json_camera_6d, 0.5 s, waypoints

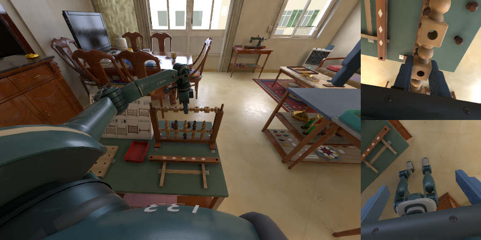R 305 -47 165, 0 76 65, 86 33 -39, 110. L 32 -55 653, 13 76 64, 5 -65 76, 25. Base. Head 31 41. Camera 662, 0 -76 -65
{"right": {"position": [0.305, -0.047, 0.165], "rotation": [0.515, -0.557, 0.651, 0.857, 0.335, -0.391], "gripper": 0.110}, "left": {"position": [0.032, -0.055, 0.653], "rotation": [-0.990, 0.073, 0.122, 0.045, -0.650, 0.759], "gripper": 0.025}, "base": [0.000, 0.000, 0.000], "head": [0.541, 0.707]}

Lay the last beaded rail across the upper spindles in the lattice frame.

{"right": {"position": [0.306, -0.047, 0.166], "rotation": [0.515, -0.558, 0.651, 0.857, 0.335, -0.391], "gripper": 0.110}, "left": {"position": [0.032, -0.014, 0.689], "rotation": [-0.991, 0.059, 0.124, 0.057, -0.648, 0.760], "gripper": 0.010}, "base": [0.000, 0.000, 0.000], "head": [0.540, 0.707]}
